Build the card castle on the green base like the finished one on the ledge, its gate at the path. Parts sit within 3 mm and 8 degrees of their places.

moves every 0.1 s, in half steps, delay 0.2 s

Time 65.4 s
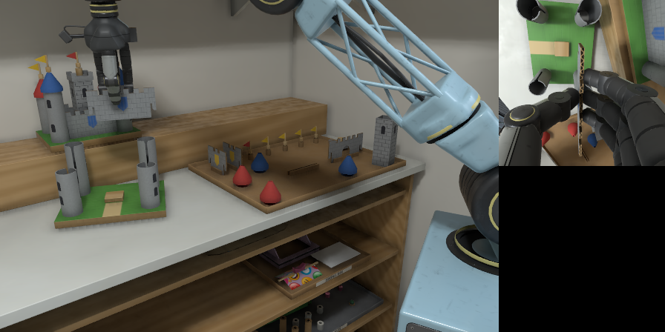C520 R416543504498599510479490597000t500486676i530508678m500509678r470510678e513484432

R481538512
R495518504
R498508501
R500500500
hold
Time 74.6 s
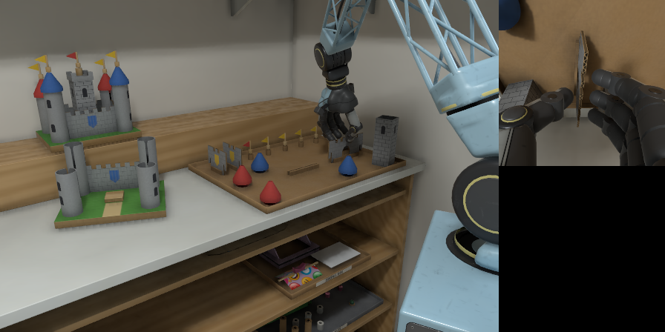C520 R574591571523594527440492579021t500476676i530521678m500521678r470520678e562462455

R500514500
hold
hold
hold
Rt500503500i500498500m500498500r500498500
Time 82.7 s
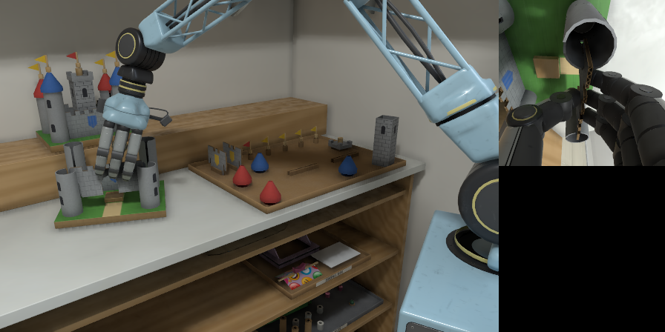C520 R420582479471595485524492403000t500488676i530511678m500510678r470510678e536470445

R494502500
R496504499
R500510500501500502500
R504518501499500504500
R506524500499500504500
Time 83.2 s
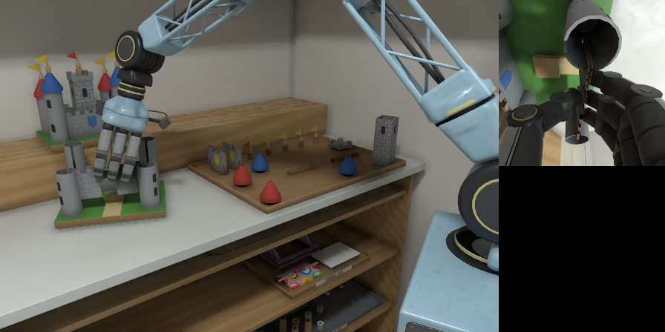C520 R419584479471594485525492403000t500488676i530511678m500510678r470510678e535471445

R505530503
R503530501
R502526499
R502518499
R500508500501500502500
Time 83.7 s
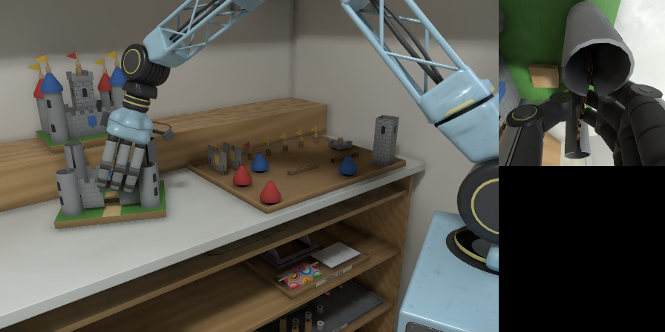C520 R420591479469594484525492403000t500488676i530511678m500510678r470510678e535472447

hold
hold
Rt500506497i500498499m500496498r500497498
Rt500502499i500499499m500499499r500499499
Rt500499500i500501500m500501500r500501500
hold
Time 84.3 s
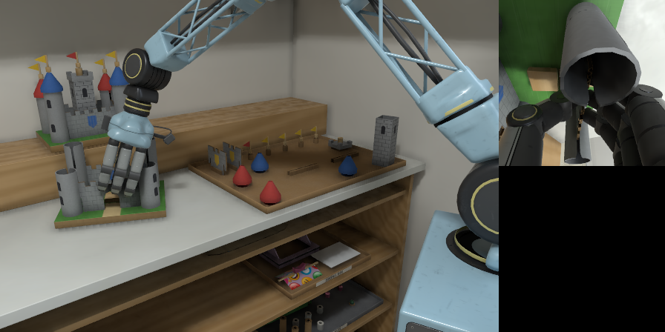C520 R420592479468594485525492403000t500488676i530511678m500510678r470510678e535472448

Rt500499500i500501500m500501500r500501500
R500498500t500499500i500501500m500501500r500501500
R500480500t500497500i500503500m500503500r500503500
R500458500t500493500i500507500m500506500r500506500
R500438500t500491500i500510500m500509500r500509500
R503428503499502498500t500491499i500509500m500509499r500509500
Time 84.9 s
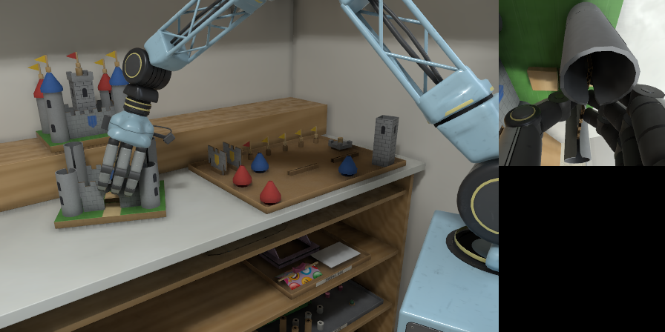C520 R420591479468594484525492403004t500485676i530513678m500513679r470512678e535472448

R511420515501512496500
R523416532502524493500i500502500m500503500e521472466
R541424556503534491500t500498500e521474468
R559440578502542487500e522478478
R574462592501550485500e517486488
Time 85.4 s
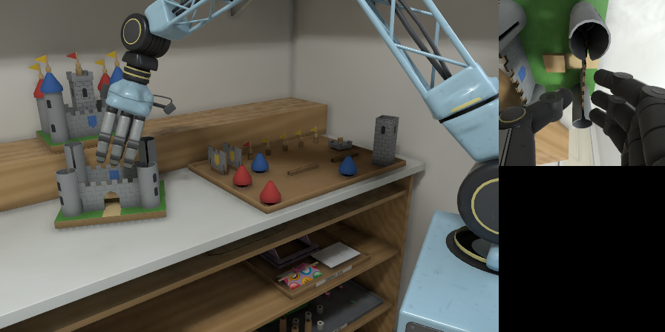C520 R424570484470595489513493401025t500475676i530524678m500523678r470523678e542465441

R580478598501554483500e511492496
R580490598498556482500e501500504
R581496602496556482500e495506512
R581500602496556482500
R581502602494554483500
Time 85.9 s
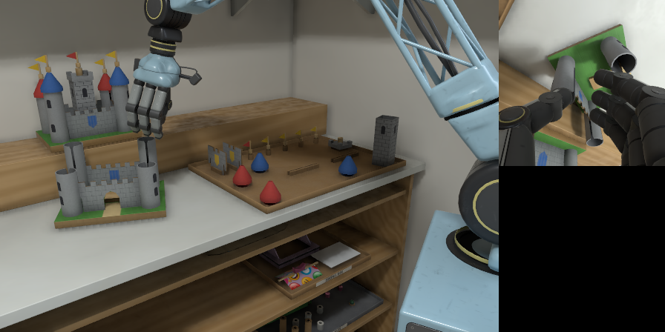C520 R441562505479598500472494404025t500475676i530524678m500523678r470523678e545462440

R579510601493552483500
R578520599493548485500
R575536596494542487500
R570550587495534491500
R556566568496520495500
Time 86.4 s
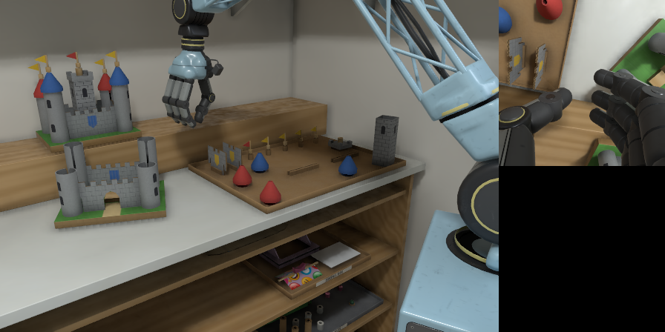C520 R462564531494600500430496429025t500475676i530524678m500523678r470523678e542467448

R538572545499508498500
R517564520
R506552504
R500528500e489506499
hold
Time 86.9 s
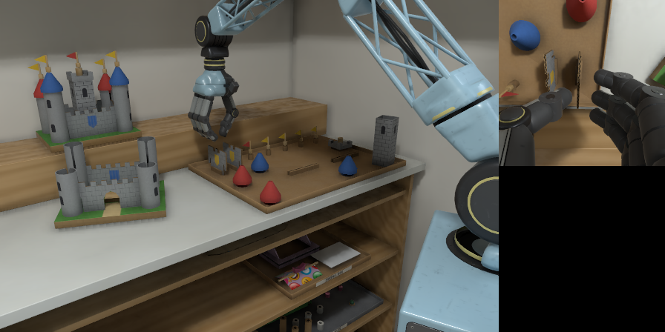C520 R475580546498600498419497442025t500475676i530524678m500523678r470523678e541475459

R499500498
hold
R502502499
R501512504
R502524506
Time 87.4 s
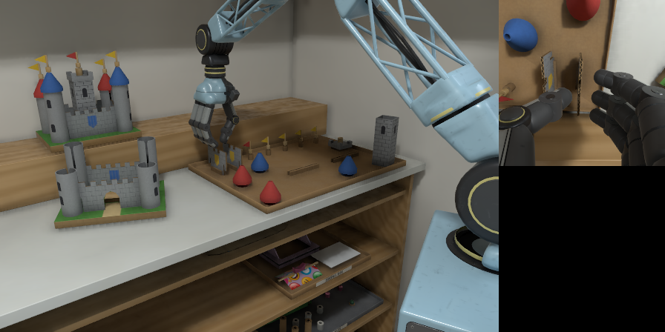C520 R475584546498600498419497441025t500475676i530524678m500523678r470523678e539475459

R502536506
R503540501500502500500
R500536500
R500528500
R500516500
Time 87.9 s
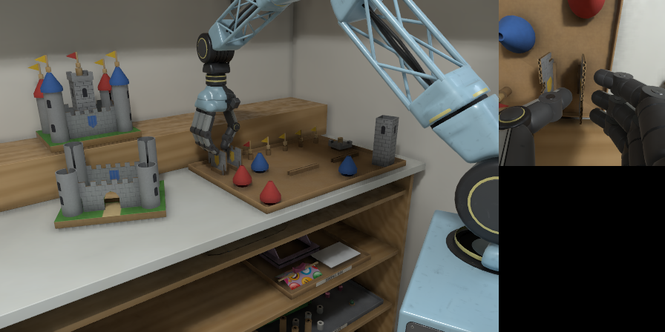C520 R475590547498600498419497442025t500475676i530524678m500523678r470523678e538477461

hold
hold
hold
Rt500503501m500494498
hold
Rt500503501
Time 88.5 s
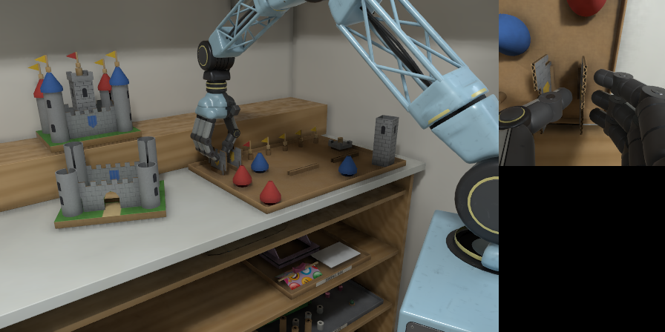C520 R475594547498600498419497442025t500475676i530524678m500523678r470523678e537478461

Rt500503501m500495499
Rt500504500m500496499
Rt500505500m500496499
Rt500505500m500496499
Rt500505499m500496499
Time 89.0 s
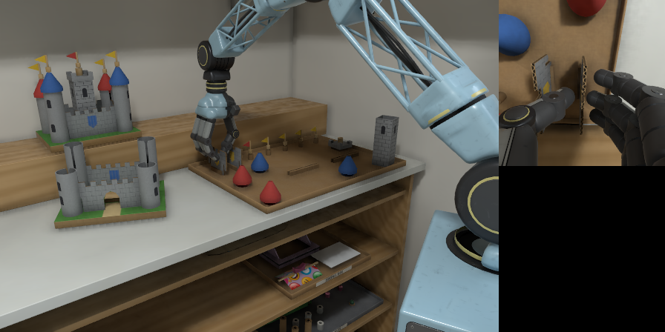C520 R475594547498600498419497442014t500479677i530524678m500515676r470523678e537478461

Rt500506499m500496499
Rm500496499
Rm500496499
Rt500503499
Rt500504499m500495498
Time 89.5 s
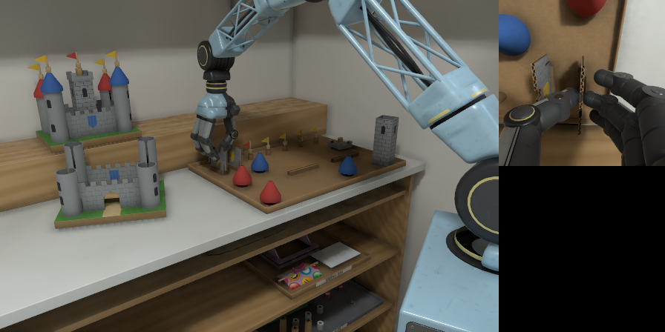C520 R475594547498600498419497442002t500486676i530524678m500511675r470523678e537478461

Rt500506498
Rt500506498m500495498
Rt500506498
R500498500t500506498
R500486500
R500472500
R500462500
